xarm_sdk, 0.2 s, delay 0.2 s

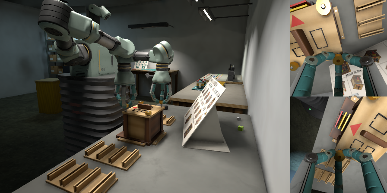R 378 -237 171, 0 0 -100, 100 -8 0, 20, tips 0 -17 146, 16 10 147, -16 9 146. L 497 -94 170, 0 0 -100, -24 97 0, 20, tips 0 17 146, 17 -9 146, -16 -9 146. Base. Camera 809 -923 387, -42 88 -22, 90 44 1
right.set_servo_cartesian([377.9, -237.2, 171.0, 179.8, 0.3, 85.2])
right.set_gripper_position(122)
right.move_thumb(0.0, -16.6, 146.5)
right.move_index(16.4, 10.2, 146.5)
right.move_middle(-16.2, 9.1, 146.0)
left.set_servo_cartesian([497.0, -94.0, 170.2, 179.8, 0.0, -166.3])
left.set_gripper_position(120)
left.move_thumb(0.0, 16.9, 145.9)
left.move_index(16.6, -8.8, 145.6)
left.move_middle(-16.0, -9.4, 146.3)
base.move(0.0, 0.0, 0.0)

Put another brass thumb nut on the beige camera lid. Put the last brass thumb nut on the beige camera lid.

right.set_servo_cartesian([377.5, -237.5, 165.4, 179.9, 0.1, 85.2])
right.set_gripper_position(29)
right.move_thumb(1.0, -2.5, 139.4)
right.move_index(-6.4, -3.9, 132.5)
right.move_middle(1.0, 2.2, 137.0)
left.set_servo_cartesian([496.5, -93.5, 164.9, 179.8, 0.0, -166.3])
left.set_gripper_position(33)
left.move_thumb(-1.0, -2.2, 135.8)
left.move_index(-7.5, 3.1, 131.6)
left.move_middle(11.6, 5.7, 126.5)
base.move(0.0, -0.1, 0.0)
